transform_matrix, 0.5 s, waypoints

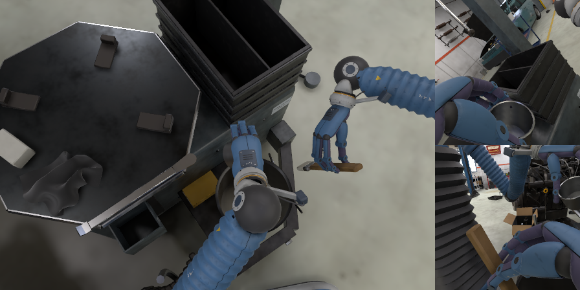R 591 -99 536, -78 -17 -61, -30 94 13, 23, tips 15 26 145, 22 64 143, 5 63 143, -10 60 138. L 638 150 608, 30 -5 -95, -95 7 -30, 71, tips 14 1 146, 23 -83 143, 6 -86 143, -10 -84 138. Camera 390 277 1405, 34 -7 -94, -18 -98 1
right matrix: -0.554 -0.303 -0.776 0.591 -0.282 0.945 -0.168 -0.099 0.784 0.126 -0.608 0.536; gripper: 0.023; thumb: 0.015 0.026 0.145; index: 0.022 0.064 0.143; middle: 0.005 0.063 0.143; ring: -0.010 0.060 0.138
left matrix: -0.079 -0.950 0.301 0.638 -0.997 0.068 -0.047 0.150 0.024 -0.304 -0.952 0.608; gripper: 0.071; thumb: 0.014 0.001 0.146; index: 0.023 -0.083 0.143; middle: 0.006 -0.086 0.143; ring: -0.010 -0.084 0.138

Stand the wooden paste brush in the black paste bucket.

right matrix: -0.555 -0.267 -0.788 0.545 -0.274 0.953 -0.131 0.023 0.785 0.143 -0.602 0.520; gripper: 0.008; thumb: 0.018 0.065 0.139; index: 0.020 0.039 0.132; middle: 0.005 0.049 0.137; ring: -0.011 0.054 0.136
left matrix: 0.214 -0.911 0.353 0.722 -0.910 -0.317 -0.265 0.286 0.354 -0.265 -0.897 0.619; gripper: 0.053; thumb: 0.016 -0.033 0.148; index: 0.021 -0.059 0.137; middle: 0.006 -0.068 0.139; ring: -0.010 -0.077 0.137
